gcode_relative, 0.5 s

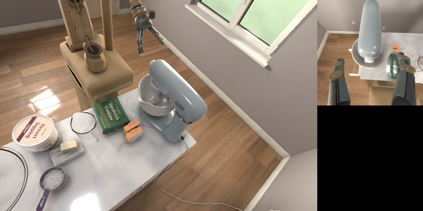R 292 178 1270, 74 6 -67, 9 -100 1, 106, tips 0 -64 122, 10 62 123, -10 63 123. Camera 753 -235 1707, -36 46 -81, 59 78 19

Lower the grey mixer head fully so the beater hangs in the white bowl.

G91 G1 X1.5 Y-0.1 Z0.0
